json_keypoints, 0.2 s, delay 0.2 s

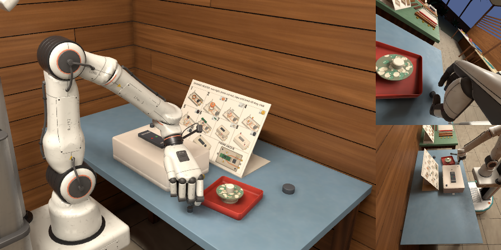R 369 -183 36, -3 -5 -100, -34 -94 5, 15, tips 24 41 155, 24 93 156, 9 61 105, -14 57 93, -30 55 84. Base. Camera -384 -929 787, 64 65 -41, 72 -70 2
{"arm": {"points": [372.1, -177.3, 156.0, 374.6, -166.6, 35.3, 362.7, -199.5, 37.2], "thumb": [24.3, 40.6, 154.6], "index": [24.3, 92.6, 156.2], "middle": [8.9, 61.3, 105.4], "ring": [-14.0, 57.3, 93.5], "little": [-30.0, 55.4, 84.4]}, "base": [0.0, 0.0, 0.000]}

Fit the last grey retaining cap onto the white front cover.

{"arm": {"points": [371.2, -177.6, 139.3, 373.7, -168.1, 18.4, 361.5, -201.0, 20.7], "thumb": [23.5, 40.4, 154.5], "index": [24.0, 92.0, 156.0], "middle": [8.8, 61.5, 105.8], "ring": [-14.2, 57.5, 93.4], "little": [-29.9, 55.4, 84.2]}, "base": [0.0, -0.1, 0.000]}
